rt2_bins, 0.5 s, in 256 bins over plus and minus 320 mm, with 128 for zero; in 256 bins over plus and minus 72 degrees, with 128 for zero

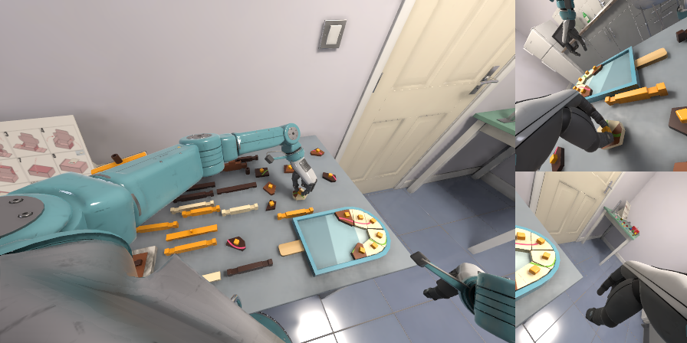R 419 -258 93, 0 0 -100, 84 -55 0, 18, tips 16 24 125, 15 70 125, 7 44 74. L 559 114 36, 0 0 -100, 17 99 0, 3, tips 15 -33 124, 16 -58 125, 7 -44 70. Base. Head 32 46. Camera 140 43 553, 59 37 -72, 53 -85 0

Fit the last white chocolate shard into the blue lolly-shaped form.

0 128 128 128 128 128 128 208 128 128 128 128 128 128 128 128 128 125 113 144 128 128 136 255 128 128 128 128 128 128 128 128 128 128 128 128 128 128
